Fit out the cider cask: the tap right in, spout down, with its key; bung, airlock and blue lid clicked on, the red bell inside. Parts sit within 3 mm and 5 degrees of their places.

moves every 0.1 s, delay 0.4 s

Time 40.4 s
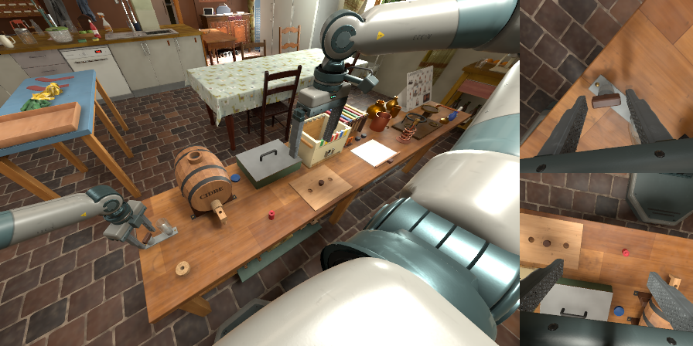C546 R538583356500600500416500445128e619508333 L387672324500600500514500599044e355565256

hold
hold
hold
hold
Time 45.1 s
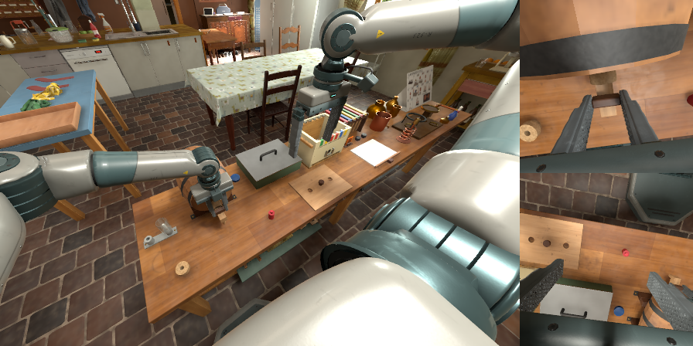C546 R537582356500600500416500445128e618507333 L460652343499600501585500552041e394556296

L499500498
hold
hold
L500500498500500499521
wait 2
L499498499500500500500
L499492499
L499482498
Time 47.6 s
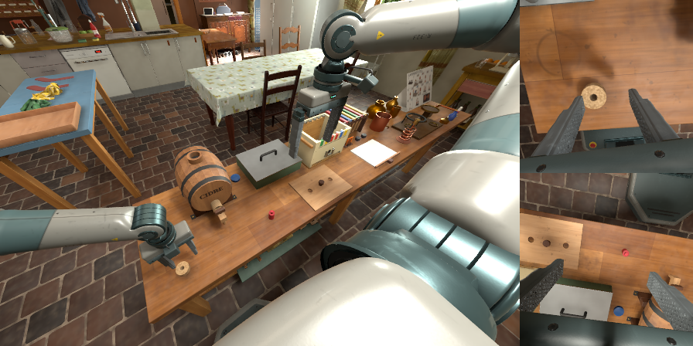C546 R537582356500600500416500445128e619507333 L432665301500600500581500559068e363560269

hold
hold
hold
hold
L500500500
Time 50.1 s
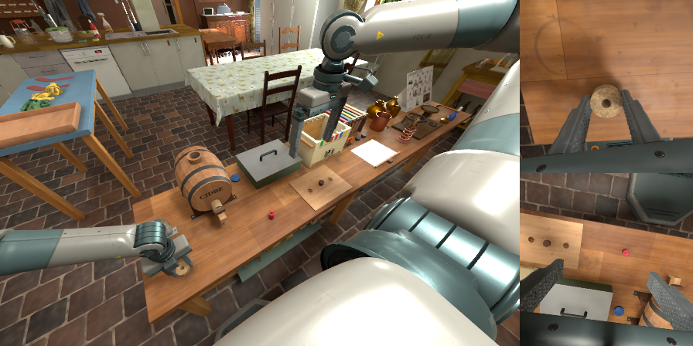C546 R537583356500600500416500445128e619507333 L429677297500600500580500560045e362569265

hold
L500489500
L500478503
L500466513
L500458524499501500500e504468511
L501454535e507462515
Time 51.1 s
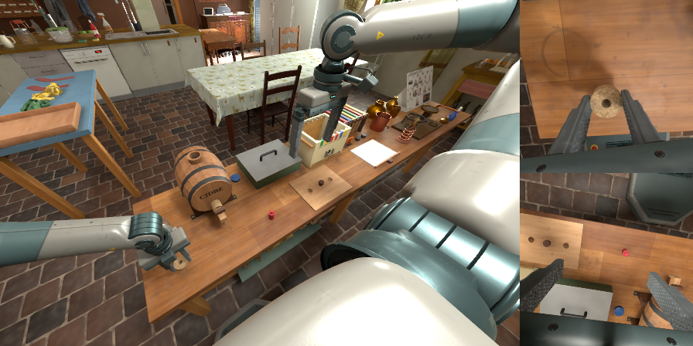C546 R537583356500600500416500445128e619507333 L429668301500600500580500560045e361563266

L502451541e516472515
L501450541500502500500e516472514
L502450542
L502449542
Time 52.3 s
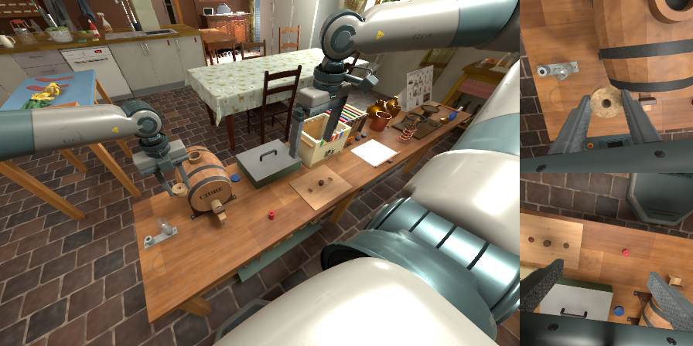C546 R537583356500600500416500445128e619507332 L431617346500600500583500555045e377533282

L505494554501501501500
L504501544
L503504532501501501500
L501504518
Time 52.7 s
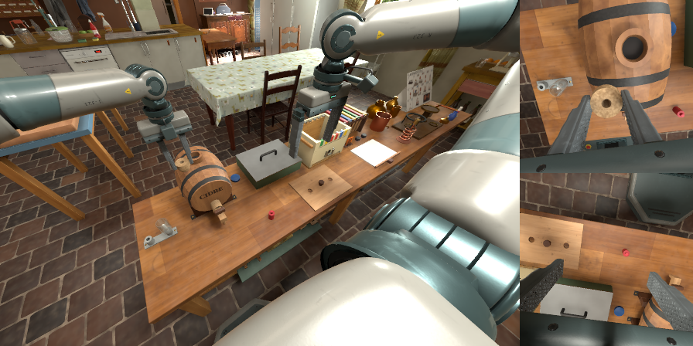C546 R537583356500600500416500445128e619507332 L433605364501600499584500554045e390530290

hold
hold
hold
hold
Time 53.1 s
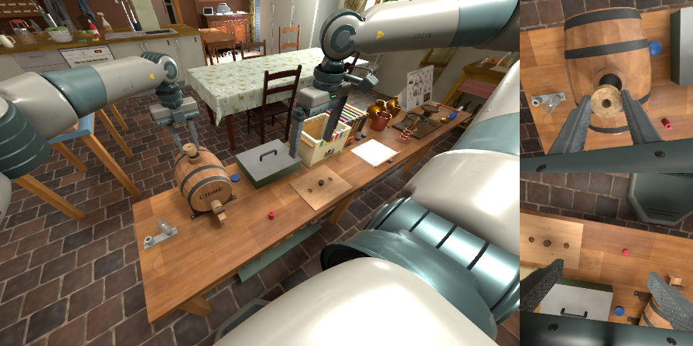C546 R537583355500600500416500445128e618507332 L434604380501600499585500553045e407534299

hold
L501505499
L501510498501501500500
L500513498
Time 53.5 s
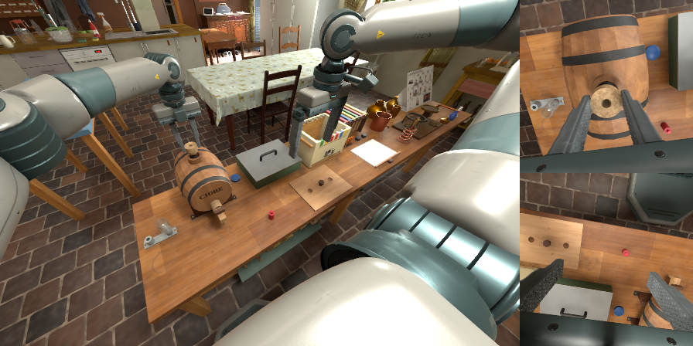C546 R537582355500600500416500445128e619507332 L434605383500600500585500553045e409535301

L500513498
L500512498
L500511498500500500513
L500507498
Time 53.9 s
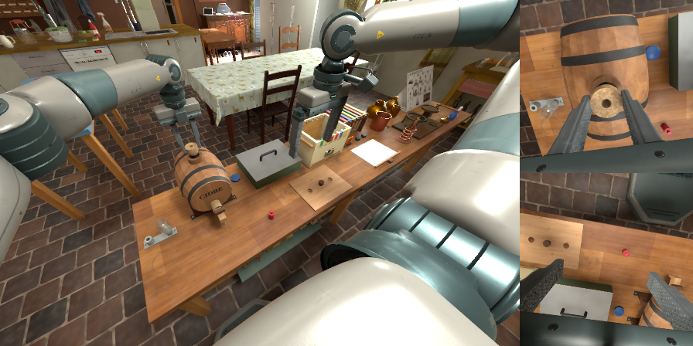C546 R537583355500600500416500445128e619507332 L435606383500600500585500553045e409536301

hold
hold
hold
L499493498
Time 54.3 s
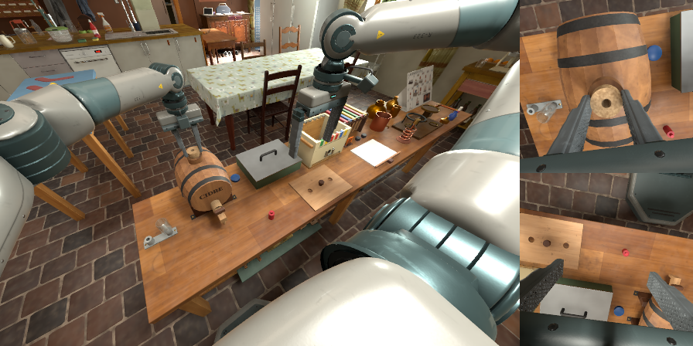C546 R537583355500600500416500445128e619507332 L435611383500600500585500552058e409539301

L500488498
L500485499
L500486498
L500489498
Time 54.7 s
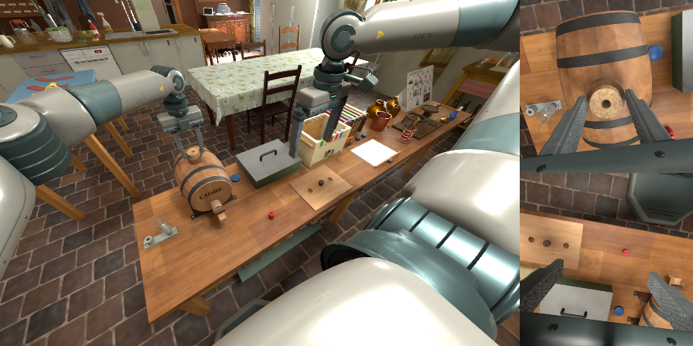C546 R537583355500600500416500445128e619507332 L435612383500600500585500552058e409539301

hold
hold
hold
L500498498500500500460
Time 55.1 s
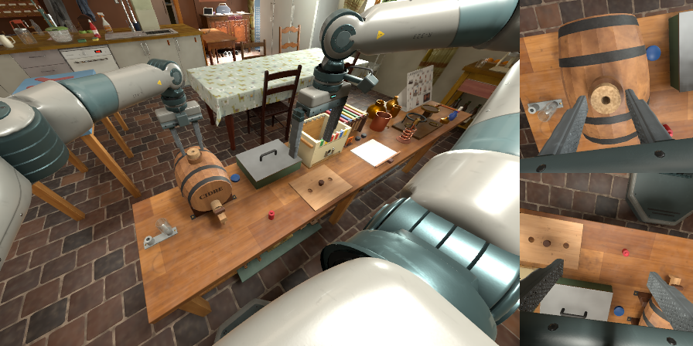C546 R537583355500600500416500445128e619507332 L435608383500600500585500552058e409537301

L500498498500500500460
L500499498500500500475
hold
hold
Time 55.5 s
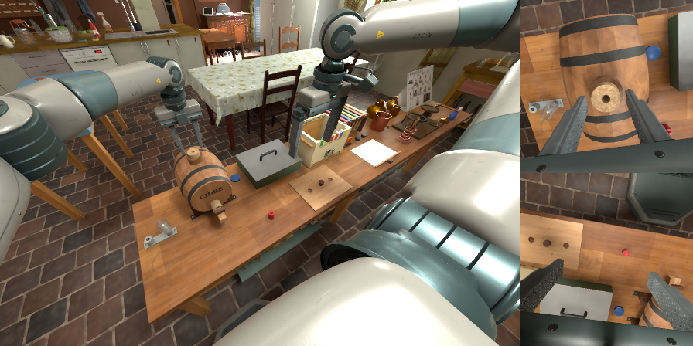C546 R537583355500600500416500445128e619507332 L435607383500600500585500552055e409536301

L499503498
L499507498
L499512498
L500515498
L500519498
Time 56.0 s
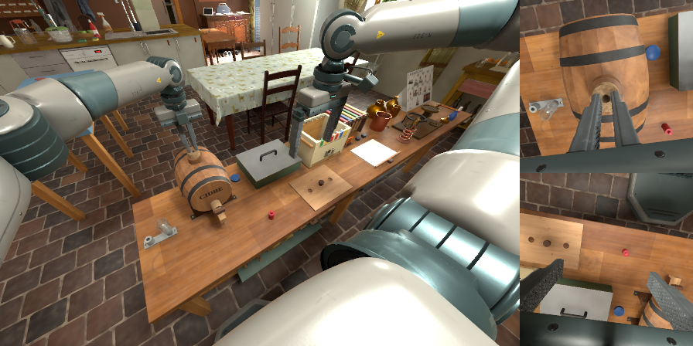C546 R537583355500600500416500445128e619507332 L435607383500600500585500552015e409536301

L500524498
L500524498
hold
hold
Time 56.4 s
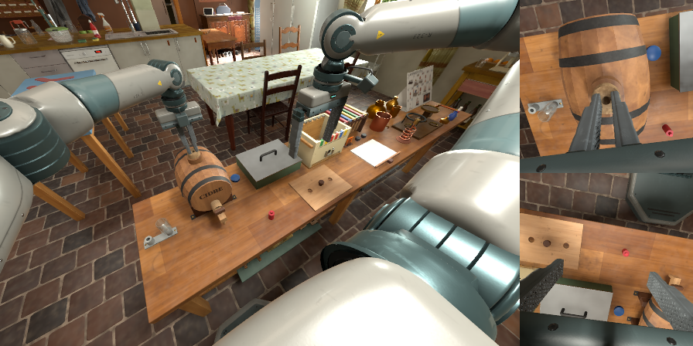C546 R537583356500600500416500445128e618507332 L434609383500600500585500552015e409538301

L498501501500500500500
hold
R499499500
hold
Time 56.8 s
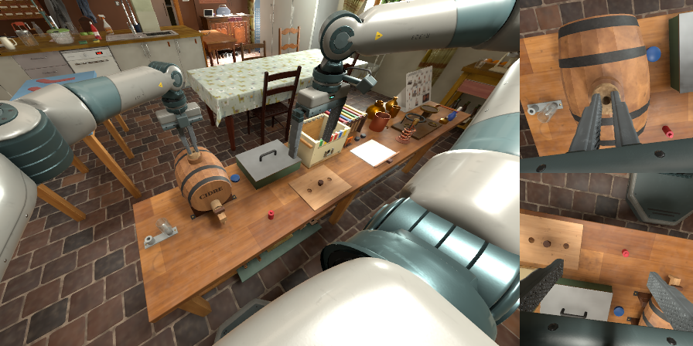C546 R537583356500600500416500445128e617507334 L434609385500600501585500552015e409538303

R500499498
L499501499
L500500499
L500499498
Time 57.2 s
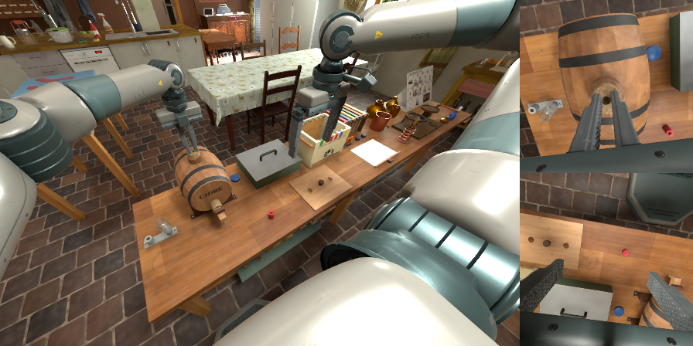C546 R537583356500600500416500445128e618507333 L434608384500600500585500552015e410538302

L499494496
L497486492
L491481480
L484482465500499500540
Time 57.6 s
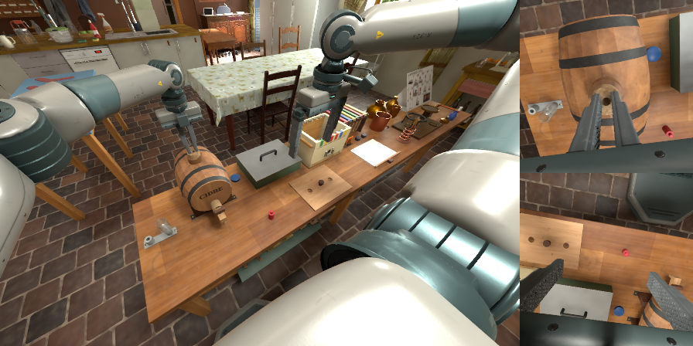C546 R537583356500600500416500445128e618507332 L434609384500600500585500552015e409538301

L477492452500498500540
L473505446500498499540
L471518446500498499500
L472528449499498499500
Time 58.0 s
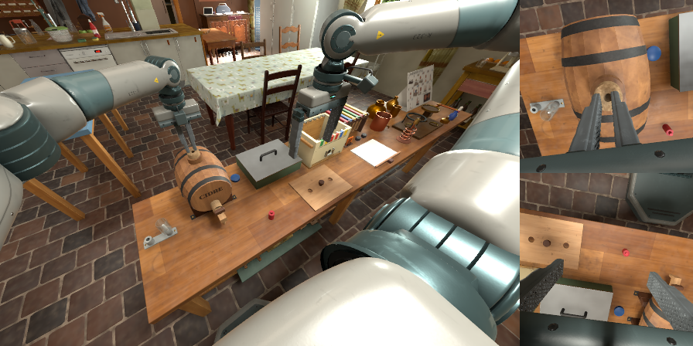C546 R537583355500600500416500445128e618507332 L433605381499600501585500552015e406535299

L474537453
L475543458499498499500
L476548462
L476551467499498500500
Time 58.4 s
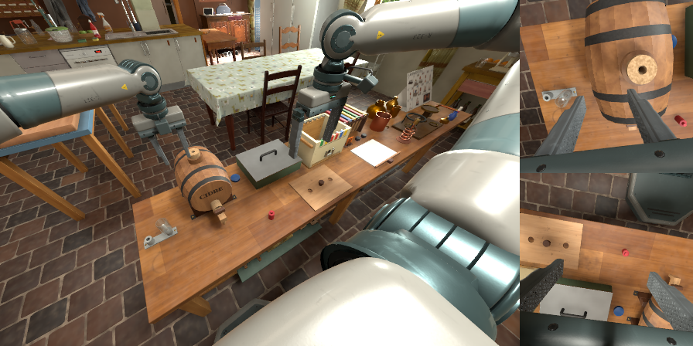C546 R537583356500600500416500445128e619507332 L425606365499600502584500554064e387531288

L478553470500498500500
L478554472500498500500e481527483
L479552472500498500500
L479549472500498500500
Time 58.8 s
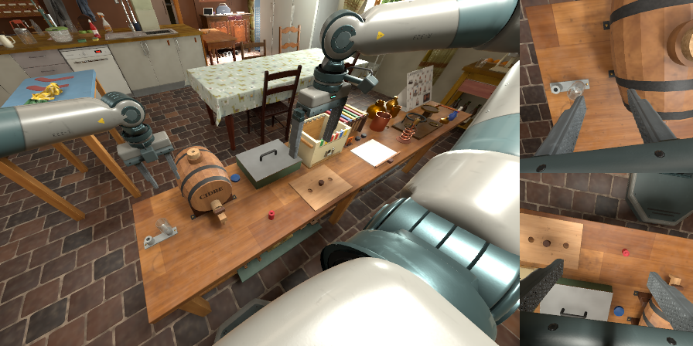C546 R537583356500600500416500445128e619507332 L416620351500600501583499556064e372537278

L481541475500498500500
L485530478500498500500
L490518485
hold
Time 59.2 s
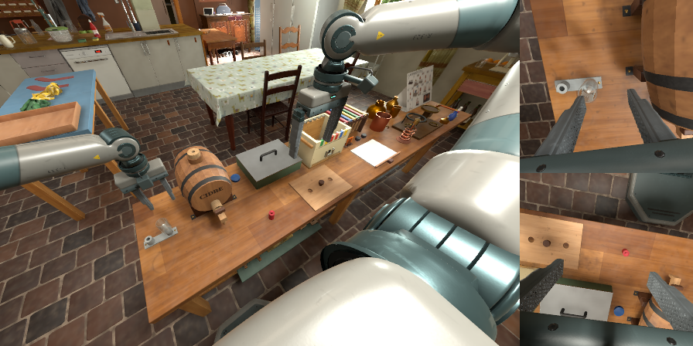C546 R537583356500600500416500445128e619507332 L409638341500600501582500558064e365546271

L498502496
hold
hold
hold
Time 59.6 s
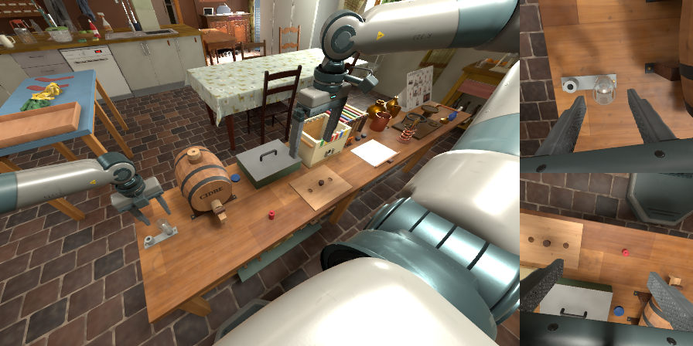C546 R537583356500600500416500445128e619507332 L403650334500600501580500560064e361552266

L500507499
L500516500499500500500
L500525500
L500528500
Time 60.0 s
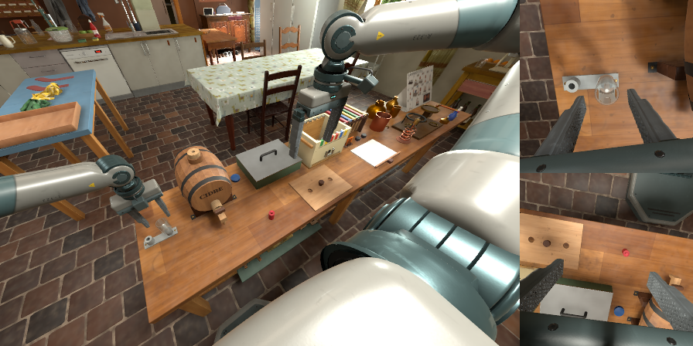C546 R537583356500600500416500445128e619507332 L403651333500600501580500560064e360553265

L500527499
L500523499
L500515498
hold
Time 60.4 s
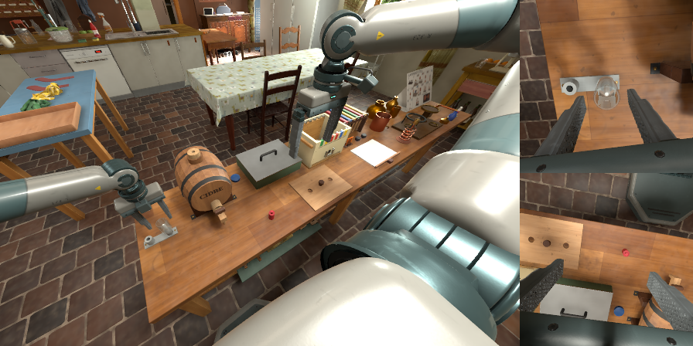C546 R537583356500600500416500445128e619507332 L403657334500600500580500560064e361556267

hold
L500499499501500500460
L500499499500500500460
L500499499500500500460
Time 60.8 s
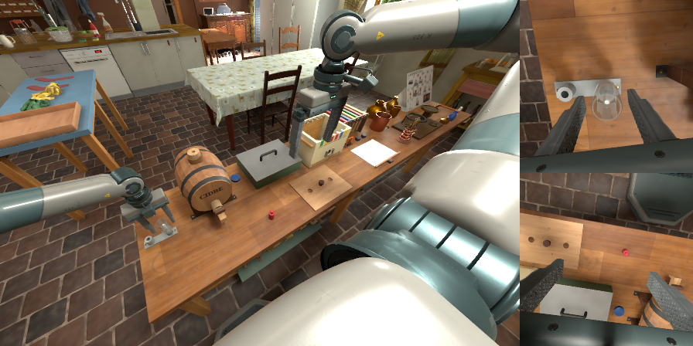C546 R537583356500600500416500445128e619507332 L403664334500600500580500560064e362561268

L500499499500500499490
L500499499500500499490
L500499499500499500490
hold
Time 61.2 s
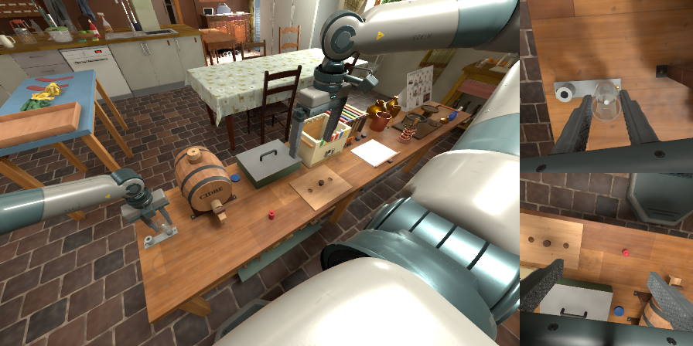C546 R537583356500600500416500445128e619507332 L403665334500600500580500560041e362562267

hold
hold
hold
hold
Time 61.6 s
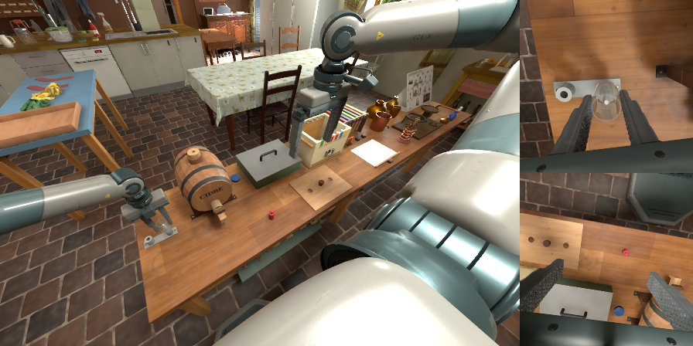C546 R537583356500600500416500445128e619507332 L403665334500600500580500560041e362562267

L499489499
L500478499
L501465502501501500500e499478501
L504458506e501475503
Re498497501 L510451516e508472511
L516447524499501500500e515471518
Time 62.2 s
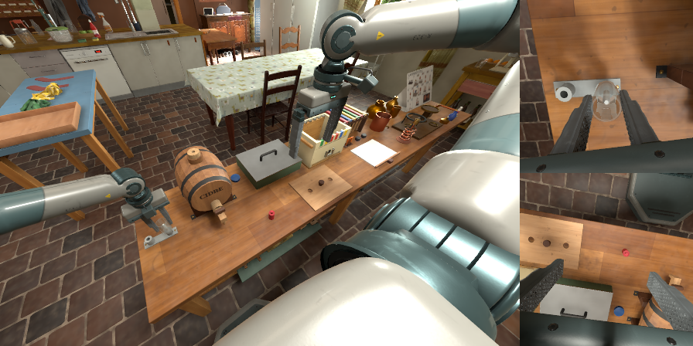C546 R537583356500600500416500445128e619507332 L403664334500600500580500560041e362561268

L519443531499502500500
L520440533
L520439532500502500500
L520439530501502500500
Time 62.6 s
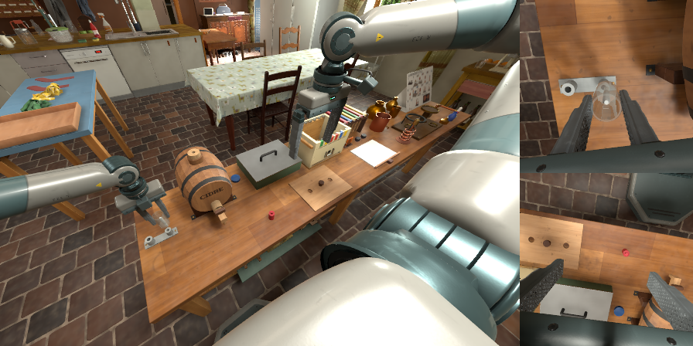C546 R538583356500600500416500445128e619507333 L404652336500600501580500560041e362554268

L520439529501502500500
L521440529500502500500
L521440530500502500500
L523441532500502500500
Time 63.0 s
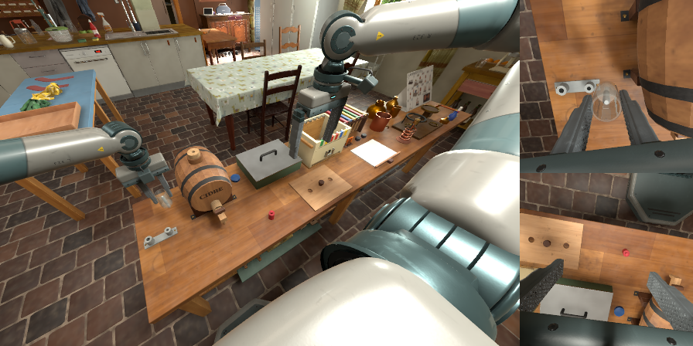C546 R537583356500600500416500445128e619507332 L411631347500600499582501558041e369543276

L524443534501502500500
L526447536501502500500
L529458540501502500500
L530470543
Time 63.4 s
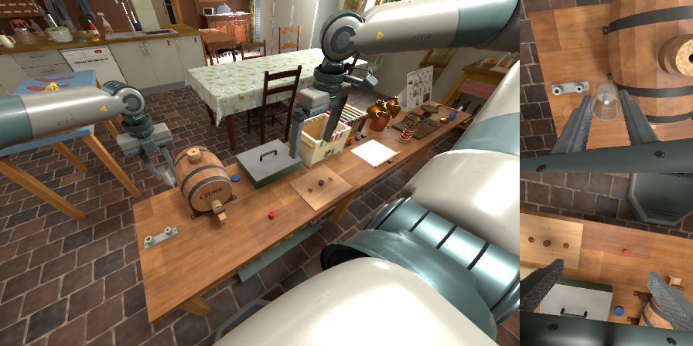C546 R537583356500600500416500445128e619507332 L418611358500600500583500556041e379533283

L527486538500501500500
L520497529501501500500
L511502516
hold
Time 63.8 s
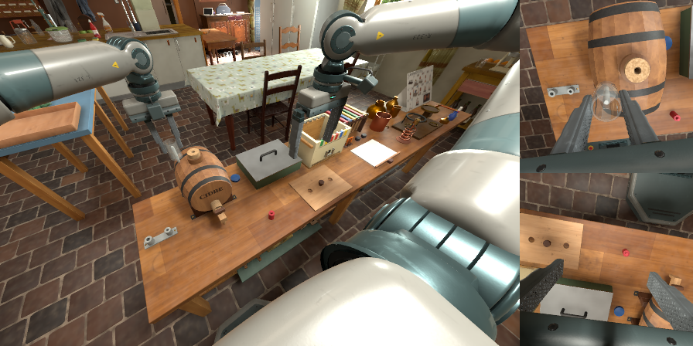C546 R537583356500600500416500445128e619507332 L426593371500600500584500554041e394526292

hold
hold
hold
hold
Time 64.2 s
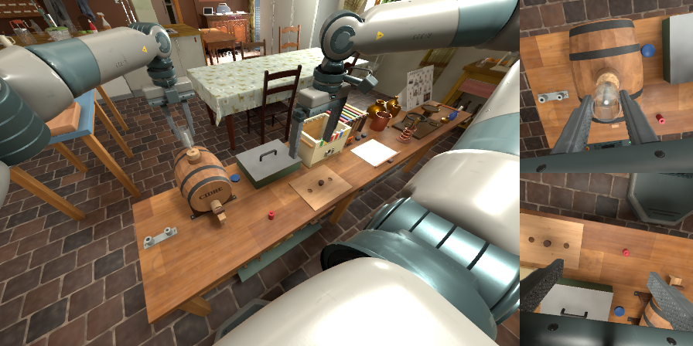C546 R537583355500600500416500445128e618506332 L434590382500600499585500553041e411528299

hold
L500505498
L500511498500501501500
L500515497
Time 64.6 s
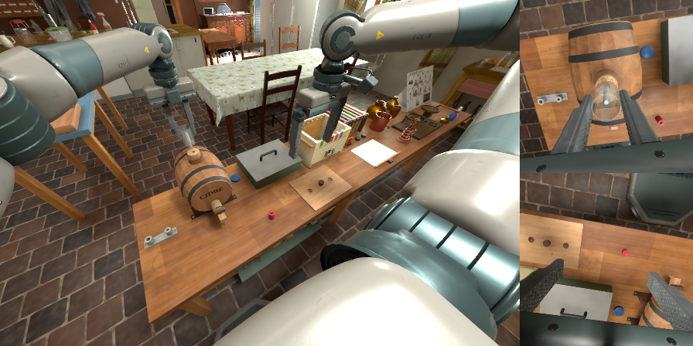C546 R537583356500600500416500445128e619507332 L435590383500600500585499553041e412528300

L500515498
L500515498
L500517498
L500518498
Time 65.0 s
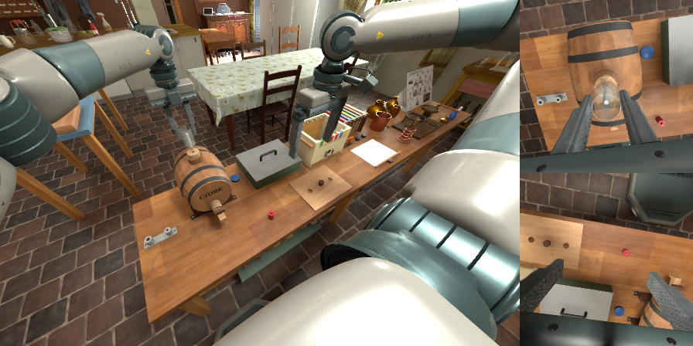C546 R537583356500600500416500445128e618507332 L435592383500600500585500553041e411529300

L500518498
L500516498
L500516498
L500517499
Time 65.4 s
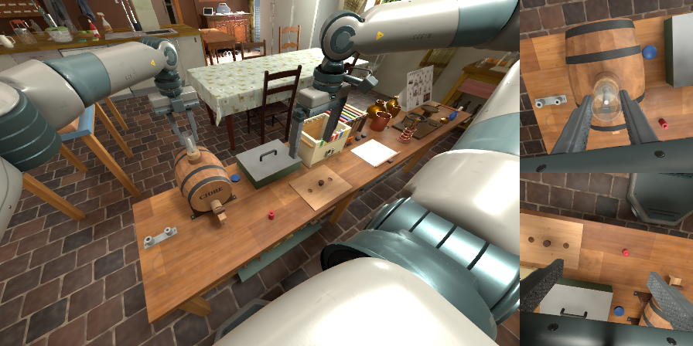C546 R537583356500600500416500445128e618507332 L435597383499600500585500552041e410532300

hold
hold
L500510499
L500504498
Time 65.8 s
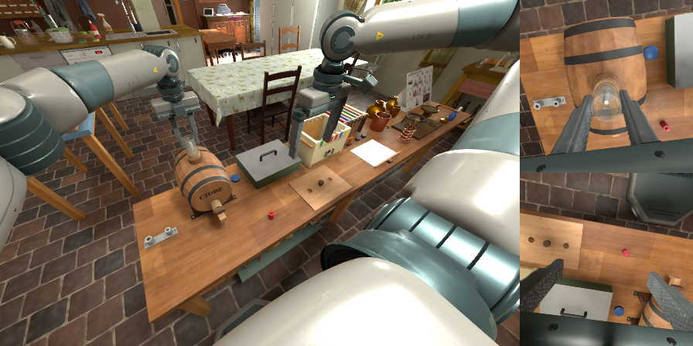C546 R537583356500600500416500445128e618507333 L434600383500600500585500552041e410534302

L500500498
L500497498
hold
hold
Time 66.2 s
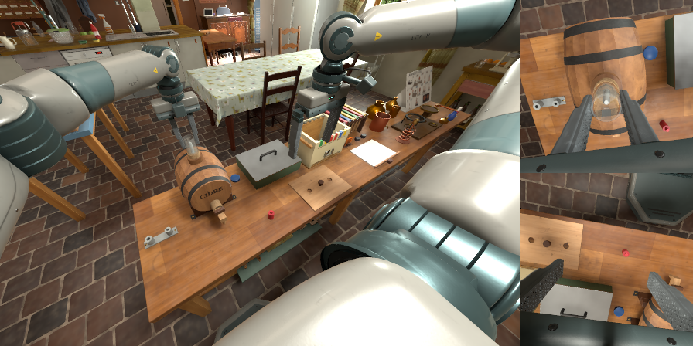C546 R537583356500600500416500445128e618507333 L434600384499600501585500552041e410534302

hold
hold
hold
L500496498500500500521
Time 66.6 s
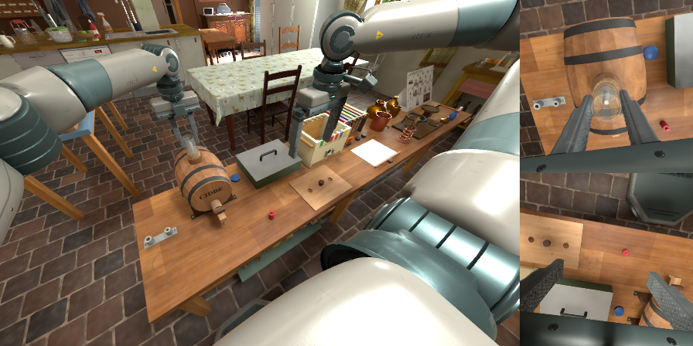C546 R537583356500600500416500445128e618506332 L435600383499600500585500552041e410533300

hold
hold
hold
R505502498499501500460 L500495498
R514507499498502499460 L499486498
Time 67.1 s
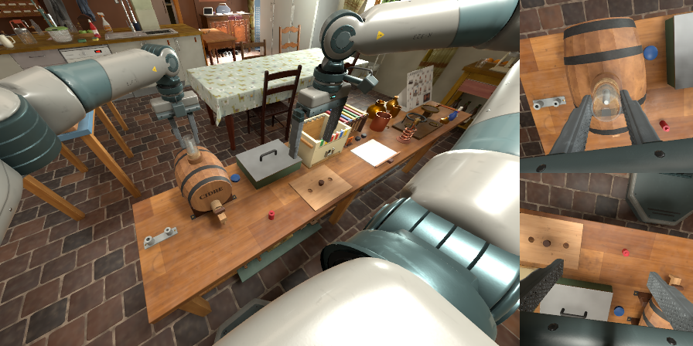C546 R537583355500600500416500445128e619507332 L435600383499600501585500552058e410533300

R528513499495504499460 L498475497
R542520499493507498460 L495466494
R544522499492507498460 L492468491
R535519499494506498481 L488478489
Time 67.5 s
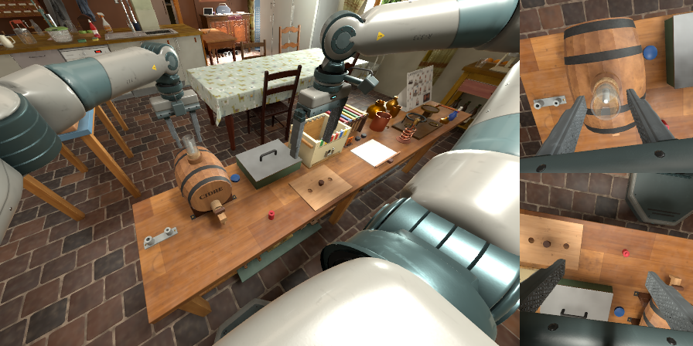C546 R538583355500600499416499446107e619507332 L435599383499600500585500552062e410532300

R524514498495504498500 L485489488
R517510498497503498500 L483496488
R515509498497502498500e506520497 L484498488
R517509499497503498500e507497490 L485498488
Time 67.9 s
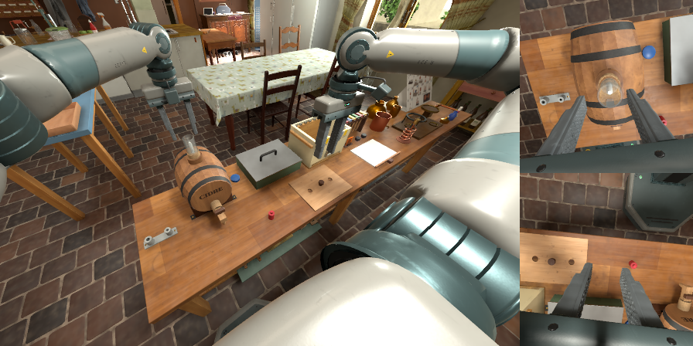C546 R551590356500600491412496452034e628524330 L433588381499600501585500552062e409527299

R519509498497503498500e507478485 L486498488
R525517497494505498500e506473483 L478501482
R531530498491508498500e505479485 L466506475
R529544498487512497500 L455513470
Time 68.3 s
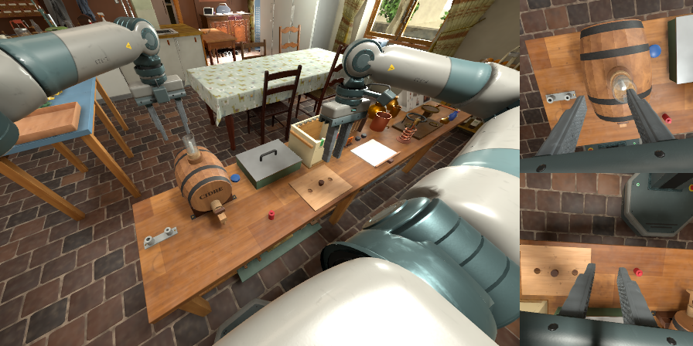C546 R557594356501599487411495455034e632540330 L428587378499600500585500552062e404525296

R517552498485514496500 L451519468
R497555497484514496500 L452522469e459508473
R478554497485513496500 L456523471
R463550496487512496500e475609535 L463520475
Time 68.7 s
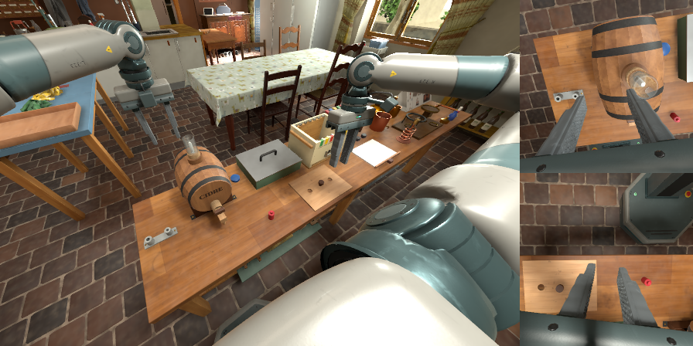C546 R565602356502598478408494462034e634531324 L419588372499600501585501552062e395525292

R454546495488511496500e465608532 L472515479
R449542495489510497500e458588530 L482509485
R446540495490509497500e455567528 L491504491
R446539496490509497500e455549527 L497501495
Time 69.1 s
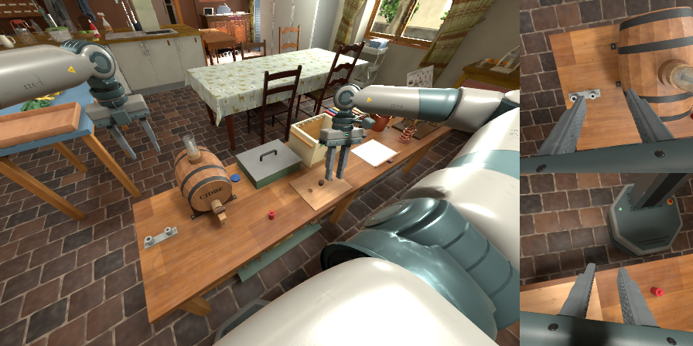C546 R564620356501591460403492479034e633545331 L403596362499600501585500552062e379527281

R446538496490509497500e454542524
R446539496490510498500e454540521
R446539496490510498500e454535519
R447538496490510498500e454533516
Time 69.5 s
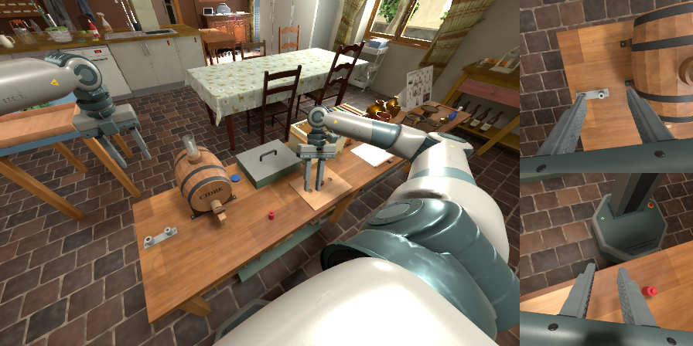C546 R547636354499585447401494492034e621577341 L397599358499600500585500552062e373529276

R449536497491509498500
R456531497493508498500
R466524497495506498500
R478515498497504499500
